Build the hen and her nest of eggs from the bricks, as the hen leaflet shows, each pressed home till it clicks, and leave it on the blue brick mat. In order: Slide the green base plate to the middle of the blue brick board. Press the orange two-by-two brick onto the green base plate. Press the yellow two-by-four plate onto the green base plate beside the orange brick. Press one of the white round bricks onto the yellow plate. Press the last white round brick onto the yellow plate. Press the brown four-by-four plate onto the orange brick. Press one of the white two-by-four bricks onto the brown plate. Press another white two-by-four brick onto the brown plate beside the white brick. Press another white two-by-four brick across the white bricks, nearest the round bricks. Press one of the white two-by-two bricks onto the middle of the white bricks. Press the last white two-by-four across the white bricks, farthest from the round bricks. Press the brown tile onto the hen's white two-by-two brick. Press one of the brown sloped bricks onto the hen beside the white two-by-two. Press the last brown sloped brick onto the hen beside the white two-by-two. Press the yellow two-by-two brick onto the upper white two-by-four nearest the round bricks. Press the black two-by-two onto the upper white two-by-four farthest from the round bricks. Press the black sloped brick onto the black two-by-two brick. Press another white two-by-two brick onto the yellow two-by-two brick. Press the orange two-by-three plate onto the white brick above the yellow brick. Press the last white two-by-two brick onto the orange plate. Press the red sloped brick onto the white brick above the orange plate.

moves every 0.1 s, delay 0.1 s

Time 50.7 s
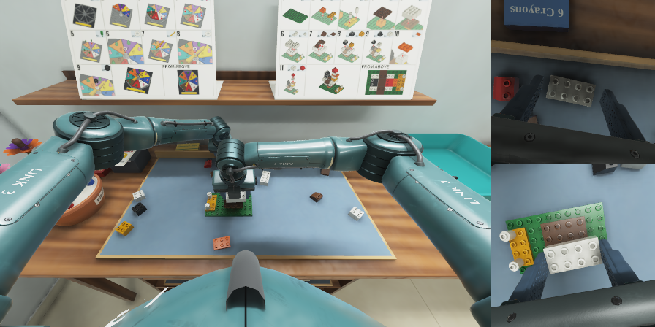C542 R492610331500597523600499505062e566551310 L481617387505591542599500489073e432542311 E500542

R498504499
R500502500
hold
hold
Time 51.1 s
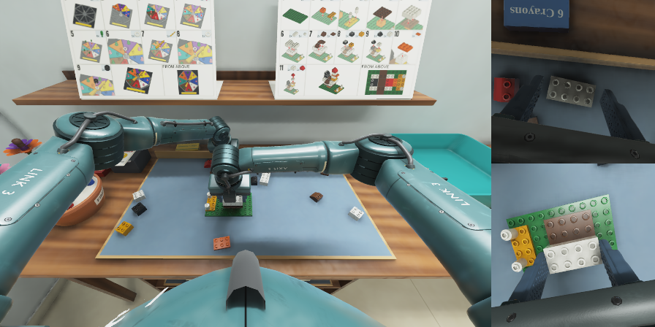C542 R489613330500597523600500501062e564552310 L481617387505591542599500488073e432542311 E500542

hold
hold
R500503500500501500500
R500506500
R500508501
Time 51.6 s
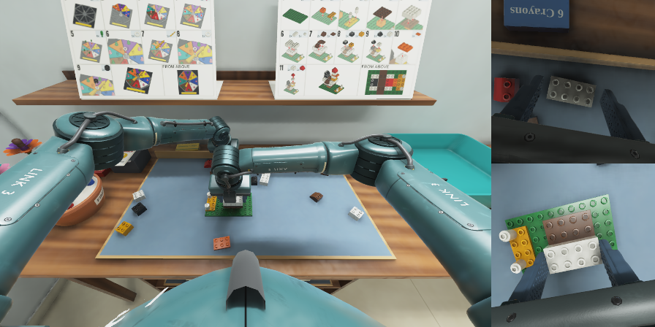C542 R489614330500597523600500500062e564552310 L481617387505591542599500488073e432542311 E500542

R500509501
R501512502501500500500
R501514503502499500500
hold
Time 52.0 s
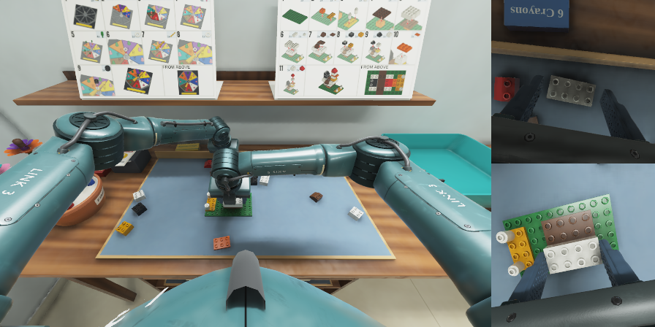C542 R489615330500597525600500500062e563553311 L481617387505591542599500488073e432542311 E500542

R501512503
hold
hold
R501506502 L500507501
R500501500 L501514501
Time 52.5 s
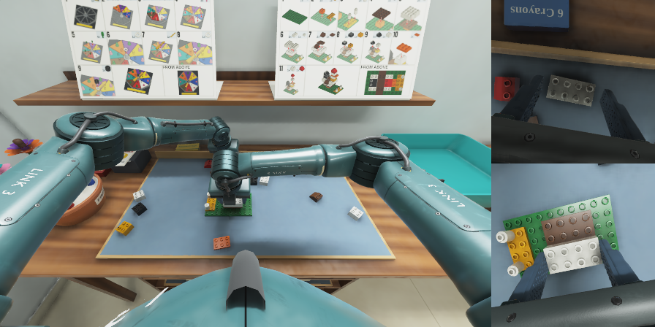C542 R489615330500597526600500500062e563554311 L481617388505591542599500488073e432542311 E500542

R500500500 L501516500
R500500500500501500500 L500513500501501500500
L499508500
L500502500500500500500
